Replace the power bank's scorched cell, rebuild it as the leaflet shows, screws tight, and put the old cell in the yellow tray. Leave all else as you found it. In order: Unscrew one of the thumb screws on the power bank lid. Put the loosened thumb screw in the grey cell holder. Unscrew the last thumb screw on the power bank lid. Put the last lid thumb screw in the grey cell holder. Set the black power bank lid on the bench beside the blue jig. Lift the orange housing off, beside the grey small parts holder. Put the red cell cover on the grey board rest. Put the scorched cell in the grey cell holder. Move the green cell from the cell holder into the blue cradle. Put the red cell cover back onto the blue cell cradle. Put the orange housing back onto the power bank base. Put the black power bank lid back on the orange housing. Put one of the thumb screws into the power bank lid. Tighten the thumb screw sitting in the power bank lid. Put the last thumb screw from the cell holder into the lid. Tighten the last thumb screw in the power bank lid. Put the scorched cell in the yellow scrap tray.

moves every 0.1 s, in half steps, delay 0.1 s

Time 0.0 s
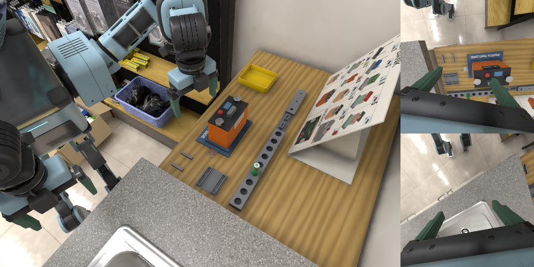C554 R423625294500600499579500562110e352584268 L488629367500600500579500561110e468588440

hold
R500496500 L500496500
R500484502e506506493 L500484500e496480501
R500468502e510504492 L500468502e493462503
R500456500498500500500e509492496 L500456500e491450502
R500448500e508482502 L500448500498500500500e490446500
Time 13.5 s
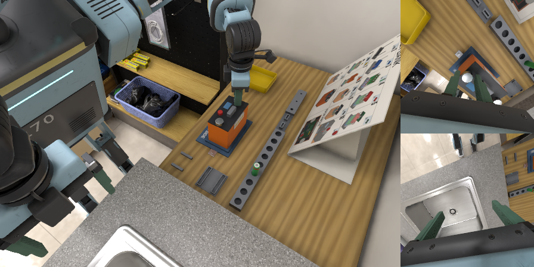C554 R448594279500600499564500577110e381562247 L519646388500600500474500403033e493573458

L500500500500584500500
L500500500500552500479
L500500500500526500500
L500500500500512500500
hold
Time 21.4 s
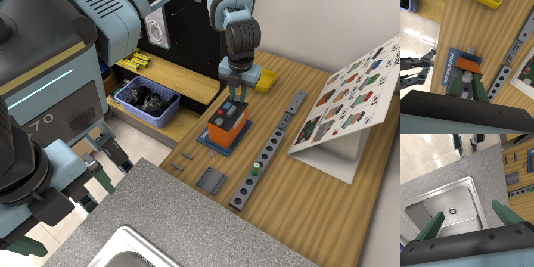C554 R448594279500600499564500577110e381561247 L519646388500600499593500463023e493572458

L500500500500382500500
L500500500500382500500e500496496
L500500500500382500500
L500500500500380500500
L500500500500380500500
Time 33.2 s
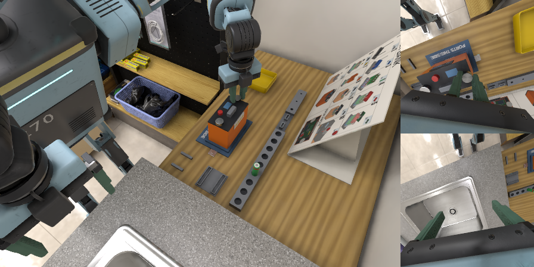C554 R448594279500600499564500577110e381561247 L519646388500600500587500549023e493570457

L500500500500382500500
L500500500500382500500
L500500500498380500500
L500500500498380500500
L500500500498382500500
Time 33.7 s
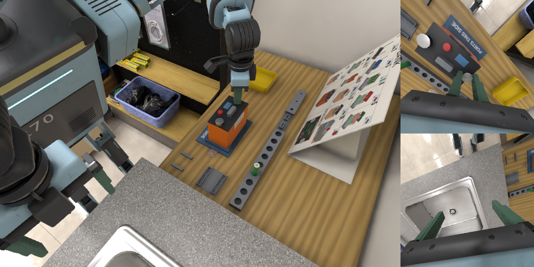C554 R448594279500600499564500577110e381561247 L519646388500600500494500600023e492567456

L500500500498382500500
L500500500500382502500
L500500500500382502500
L502500500500388500500
L500500500500416500500e498492498
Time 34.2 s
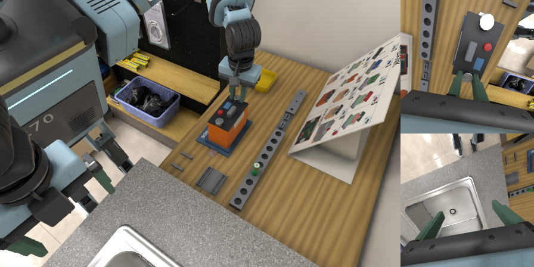C554 R448594279500600499564500577110e381561247 L519646388499600500404499529023e492561454

L500498500500450500500
L500494500500476500500
L500490500
hold
L500498500
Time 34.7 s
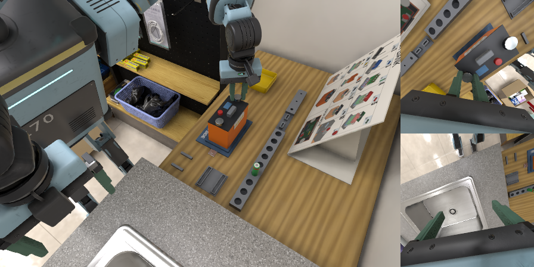C554 R448594279500600499564500577110e381561247 L519645388500600500400500495023e491561454

hold
hold
L502488498500512500500
L504476496500530500500
L509474493500556500500
L513478487500580500500
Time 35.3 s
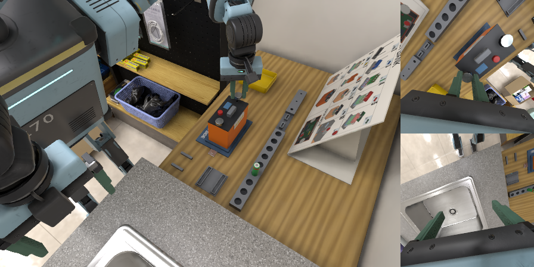C554 R448594279500600499564500577110e381561247 L520642388500600500400500506023e491560454

L520488482500598500500
L527496477500606498500
L531508473500610498500
L536516470500612500500
L538526468500610500500
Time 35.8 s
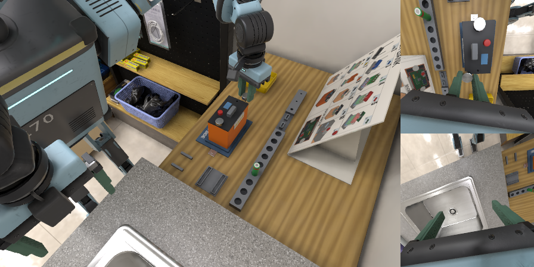C554 R448594279500600499564500577110e381561247 L527640382500600500452500588023e496561447

L540532466500608500500
L538536468500606498500e527528461
L536536468500606498500e524530464
L536538470500606498500
L536538470500606500500
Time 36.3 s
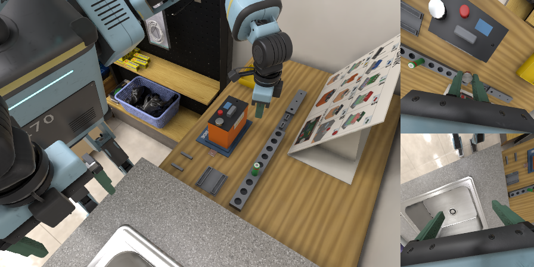C554 R448594279500600499564500577110e381562247 L536649374500600500540500592023e502567437

L531544473500606500500
L531540473500606498500
L529538477500606498500
L525534479500610500500
L520530484500608500500
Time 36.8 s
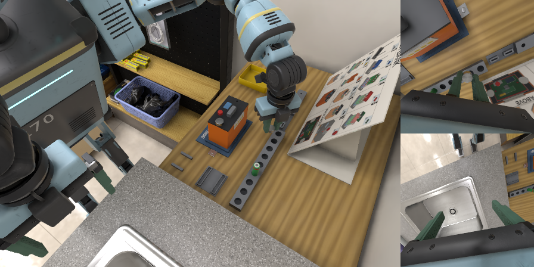C554 R448594279500600499564500577110e381561247 L545660366500600500600500506023e507575424

L513520487500592498500
L509514493500570498500
L504508496500540500500
L502502498
L500500500500502500500
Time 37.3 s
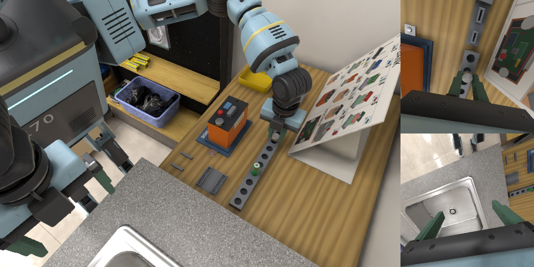C554 R448594279500600499564500577110e381561247 L548665363500600500584500446023e508579422

hold
L500502500
L500514502
L499528506498502500500
L499524506
L500512502
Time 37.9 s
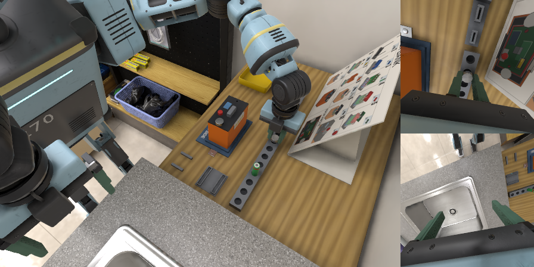C554 R448594279500600499564500577110e381561247 L548668364500600500583500444023e508580422

L500506500
L500504500502500500510
hold
L500498500500500500500
hold
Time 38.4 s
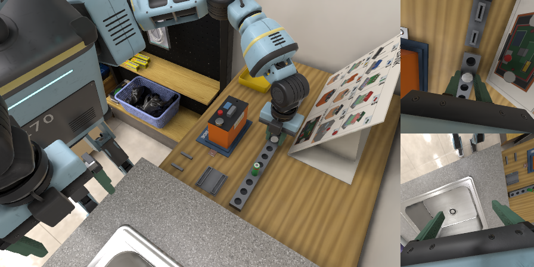C554 R448594279500600499564500577110e381561247 L548670364500600500583500444033e509581421

hold
hold
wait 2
L498484500500506500500
L494462499500516500500
L484440500500540500500
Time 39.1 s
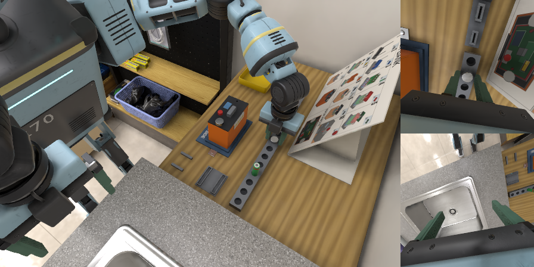C554 R448594279500600499564500577110e381561247 L548668364500600500582500443033e508580422

L472426503500566500500
L453420503500582500500
L439424501502590500500
L425434502502592500500e485484543
L415448503500592500500
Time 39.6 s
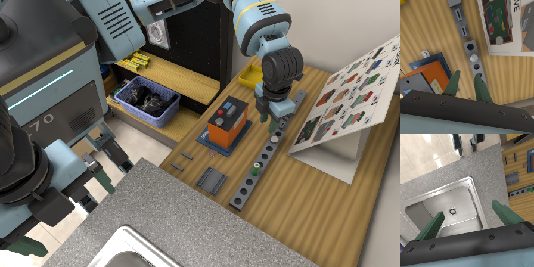C554 R448594279500600499564500577110e381561247 L538649364500600500533499406033e505572431

L407464504500592500500
L403474503502592500500
L405492503502592502500
L415506501502590502500
L439514501500578502500
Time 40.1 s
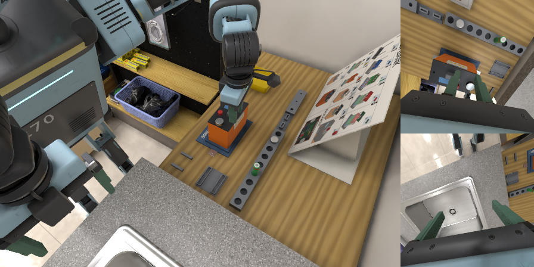C554 R448594279500600499564500577110e381562247 L514640365501600500449500414033e502570440

L464514500500564500500e502510502
L482510500500538500500e502508500
Le502506500
hold
hold
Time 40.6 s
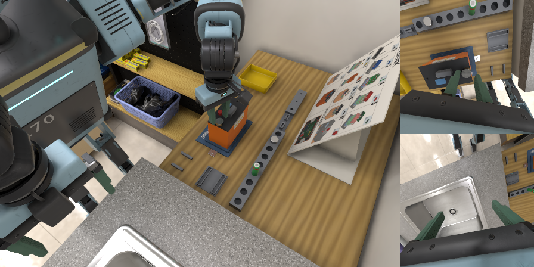C554 R448594279500600499564500577110e381561247 L504642366501600500415500447033e502572441

hold
hold
L502508500500512502500
L504516500502524502500
L504520500502518500500
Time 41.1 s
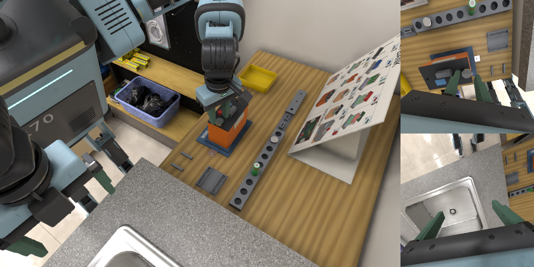C554 R448594279500600499564500577110e381561247 L504643366500600499413500450033e502572441

L502516500500508500500
L500510500
L500506500500500500479
L500504500
hold
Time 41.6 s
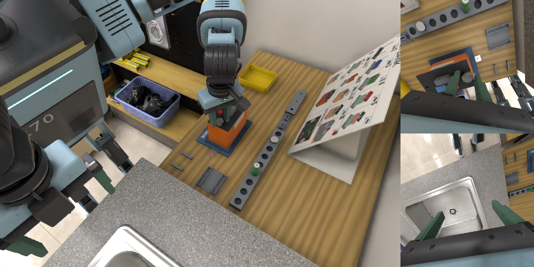C554 R448594279500600499564500577110e381561247 L505646366499600500409499458029e503573440

hold
L500502500
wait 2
L500502500500452500500
L500502500500406500500
L500502500500390500500e500500500
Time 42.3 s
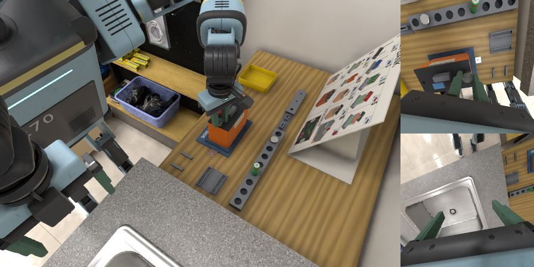C554 R448594279500600499564500577110e381561247 L505647366499600500422500438023e503573440

L500502500500388500500
L500502500500388500500
L500502500500388500500
L500502500500388500500
L500502500500388500500e500500498
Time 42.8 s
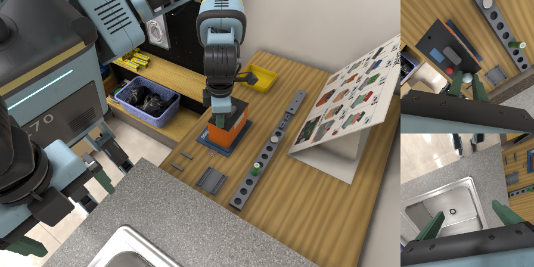C554 R448594279500600499564500577110e381561247 L505647366500600500524500403023e502571440

L500502500500388500500
L500502500500388502500
L500502500500388502500
L500502500500388500500e500498500
L500502500502388500500
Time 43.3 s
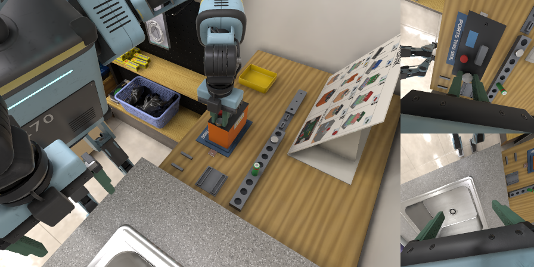C554 R448594279500600499564500577110e381561247 L505646366500600500593500463023e502570440

L500502500500388502500
L500502500500388500500
L502502500500390500500
L502502500500390502500e498494498
L502502500500388502500
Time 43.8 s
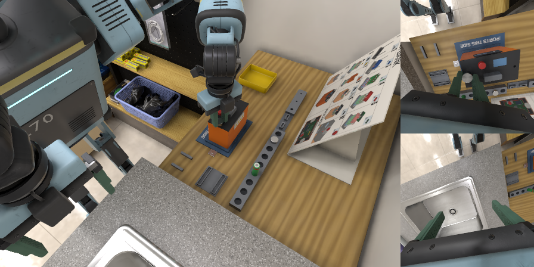C554 R448594279500600499564500577110e381561247 L505646366500600500579500562023e501567439

L502502500500388500500e498494496
L502502500500388500500
L502502500500390500500
L502502500500390500500e498492498
L502502500500388500500
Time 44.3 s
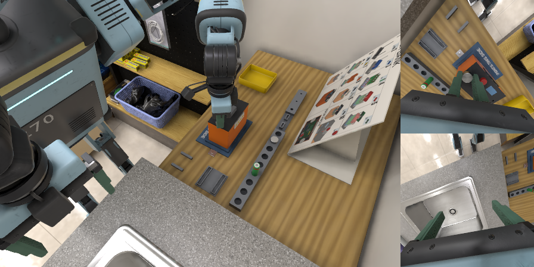C554 R448594279500600499564500577110e381562247 L505646366499600500486500599023e501565438

L502502500500388500500
L502502500500390500500e498492498
L502502500500394500500
L502502502500420500500
L502502502500458500510
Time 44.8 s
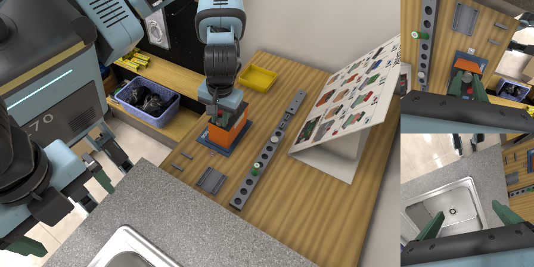C554 R448594279500600499564500577110e381561247 L505646365499600500409499542023e500563437

L502502502502526500500
L500502500500586500500
L500500498500614500500e505518507
L500500500500618500500
L500500500500618500500
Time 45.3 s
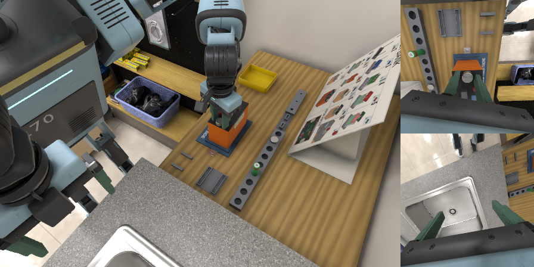C554 R448594279500600499564500577110e381562247 L505647366499600500452499588033e501565438

L500498500500618500500
L498500500500618500500
L500502500500618500500e503514506
L500502500500616500500
L500500500500616500500
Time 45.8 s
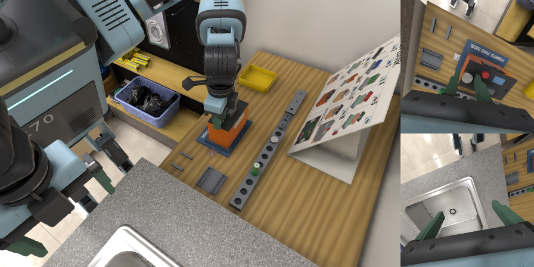C554 R448594279500600499564500577110e381562247 L505647366499600500557500582033e501567439

L500498500500618500500
L500500500500618500500e504514504
L500500500500618500500
L500502500500618500500
L500500500500618500500
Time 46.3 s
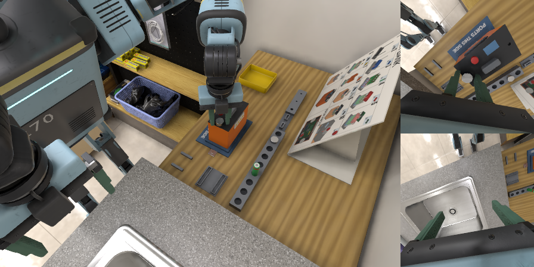C554 R448594279500600499564500577110e381561247 L505647366499600500600501496033e502569439

L500500500500618500500
L500500500500616500500e502510504
L500500500500616500500
L500500500500618500500
L500498498498618500500
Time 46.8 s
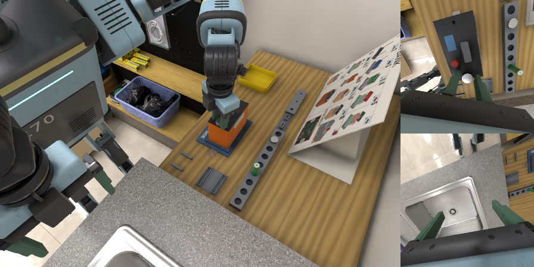C554 R448594279500600499564500577110e381562247 L505647366499600500541501409033e502571440

L500500500500618500500e502508502
L500502500500618500500
L500502500500618500500
L500500500500612500500e501508506
L500500500500584500500
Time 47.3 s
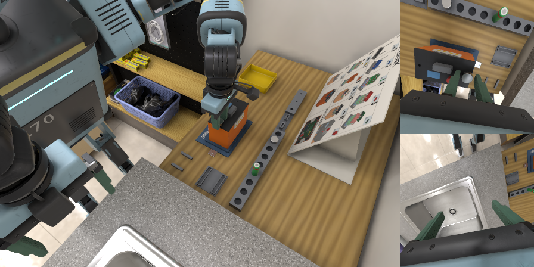C554 R448594279500600499564500577110e381562247 L505647365500600500437500422033e502572440

L500500500500550500479
L500500500500526500500
L500500500500512500500
L500500500500504500500
hold
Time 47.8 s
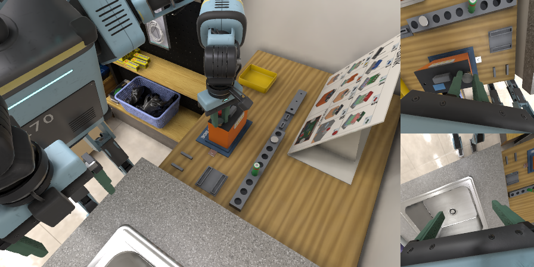C554 R448594279500600499564500577110e381561247 L505647366500600500414500450023e503573440

hold
L500500500500450500500
L500500500500402500500
L500500500500384500500e500500504
L500500500500382500500
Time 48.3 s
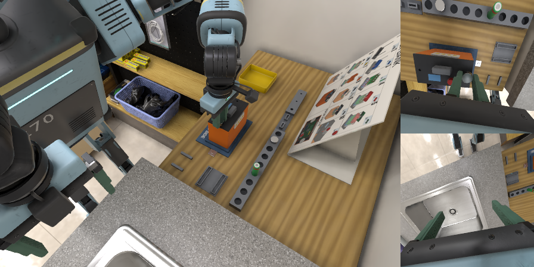C554 R448594279500600499564500577110e381561247 L505647366499600500446500416023e503572440

L500500500500382500500
L500500500500382500500
L500500500500380500500e498494498
L500500500500382500500
L500500500500382500500e500498500
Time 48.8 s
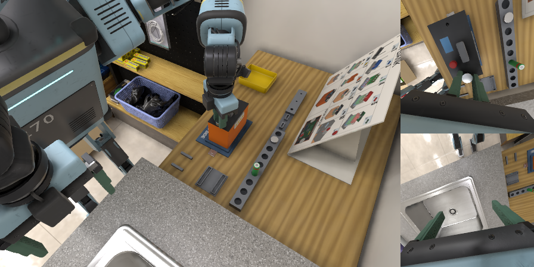C554 R448594279500600499564500577110e381562247 L505647366499600500561500421023e502571440

L500500500500382500500
L500500500500382500500
L500500500500382500500
L500500500500382500500e498494496
L500500500500382500500
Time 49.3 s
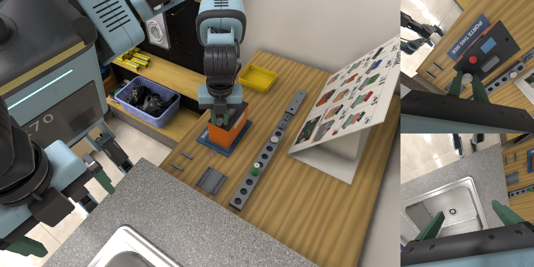C554 R448594279500600499564500577110e381561247 L505647366500600500600501508023e502569439

L500500500500380500500
L500500500500380500500e498492496
L500500500500382500500
L500500500500382502500e498494496
L500500500500382502500
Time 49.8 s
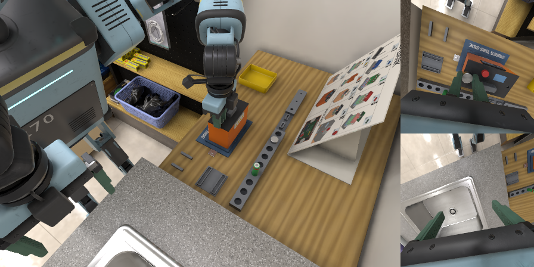C554 R448594279500600499564500577110e381562247 L505647366499600500526500597023e501566438

L500500500500382500500e498492500
L500500500500382500500
L502500500500382500500
L502500500500382500500e496488498
L500500500500386500500
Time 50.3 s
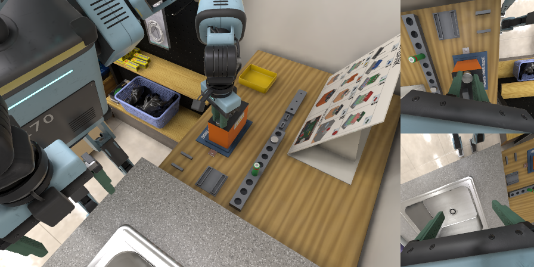C554 R448594279500600499564500577110e381561247 L505647366499600500433500574023e501564437

L500500500500416500500
L500500500500458500510
L500500500500526500500e504510504
L500500500500586500500
L502500500500612500500
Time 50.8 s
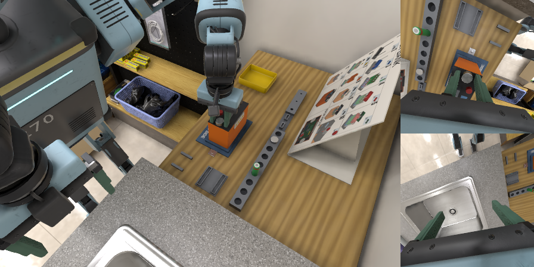C554 R448594279500600499564500577110e381561247 L505647366499600500419500559033e500563437

L500500500500618500500
L500500500500618500500
L500500500500618500500e503514506
L500500500500618500500
L500500502500616500500
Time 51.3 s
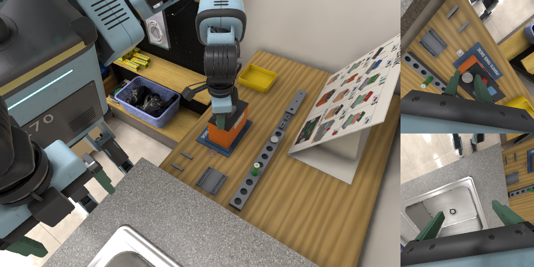C554 R448594279500600499564500577110e381562247 L505647366499600500517500599033e501566438

L500500500500618500500
L500500500500618500500e504514502
L500500500500618500500
L500500500500618500500
L500500500500618500500
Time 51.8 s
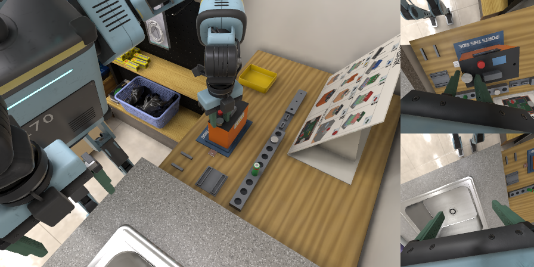C554 R448594279500600499564500577110e381561247 L505647366499600500596501529033e502568439

L500500500500616500500e502510502
L500500500500616500500
L500502500500618500500
L500498498498618500500
L500500500500618500500e504514504
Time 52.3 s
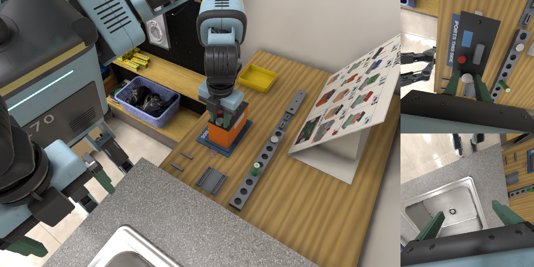C554 R448594279500600499564500577110e381562247 L505647366499600500576501435033e502570439

L500500500500618500500
L500502500500618500500
L500502500500618500500
L500498500498618500500
L500498500498616500500e500508504
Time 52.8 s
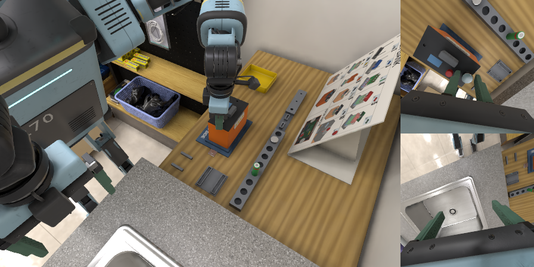C554 R448594279500600499564500577110e381561247 L505647366499600500476500403033e502572440

L500500500500612500500
L500500500500584500500
L500498500498550500479
L498502502500526500500
L500502500500512500500
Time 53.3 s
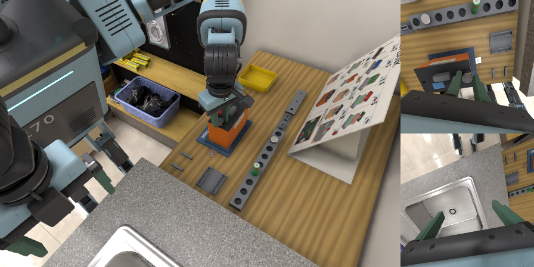C554 R448594279500600499564500577110e381562247 L505646366499600500415499448023e502573441

L500502500
L500502500500502500500
hold
hold
L500502500500450500500e502506502
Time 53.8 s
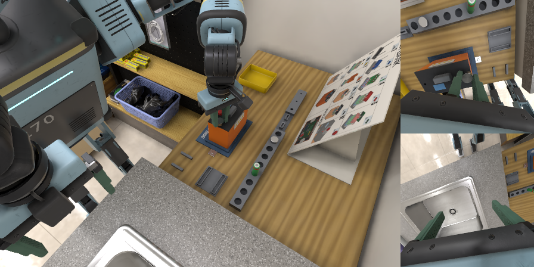C554 R448594279500600499564500577110e381562247 L505646366499600500413499450023e502573440

L500502500502400500500
L500502500502382500500
L500502500500382500500
L500502500500380500500e498496500
L500502500500380500500
